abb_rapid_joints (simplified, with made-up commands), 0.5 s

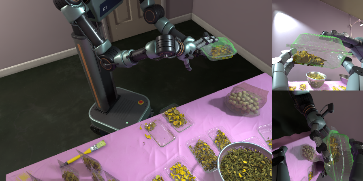R joints 27 1 95 46 -83 -35, 637 -82 1013, 47 70 -54, 45 34 83, 126, tips 0 -88 138, 12 86 139, -12 91 136. L joints 37 -13 33 131 -63 -42, 689 -57 1032, 53 -67 52, -81 -58 8, 106, tips 0 64 145, 12 -62 145, -12 -56 147. Torso joints 725. Camera 805 -894 1613, -40 58 -71, 87 47 -10
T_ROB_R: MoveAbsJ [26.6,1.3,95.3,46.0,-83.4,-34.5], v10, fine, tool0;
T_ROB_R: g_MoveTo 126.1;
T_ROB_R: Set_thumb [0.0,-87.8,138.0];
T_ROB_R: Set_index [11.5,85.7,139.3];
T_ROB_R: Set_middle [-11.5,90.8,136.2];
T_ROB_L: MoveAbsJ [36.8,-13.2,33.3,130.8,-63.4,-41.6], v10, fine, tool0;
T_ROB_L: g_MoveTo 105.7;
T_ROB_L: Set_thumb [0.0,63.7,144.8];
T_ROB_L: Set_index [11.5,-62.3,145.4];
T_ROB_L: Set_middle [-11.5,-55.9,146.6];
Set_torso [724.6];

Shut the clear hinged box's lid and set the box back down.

T_ROB_R: MoveAbsJ [26.9,1.1,93.4,44.2,-85.2,-33.2], v30, fine, tool0;
T_ROB_R: Set_thumb [0.0,-87.7,138.1];
T_ROB_R: Set_index [11.5,65.9,147.1];
T_ROB_R: Set_middle [-11.5,46.1,150.7];
T_ROB_L: MoveAbsJ [36.8,-13.4,34.7,130.6,-62.9,-40.5], v30, fine, tool0;
T_ROB_L: g_MoveTo 90.7;
T_ROB_L: Set_thumb [0.0,53.8,146.4];
T_ROB_L: Set_index [11.5,-51.7,147.2];
T_ROB_L: Set_middle [-11.5,-48.6,147.1];
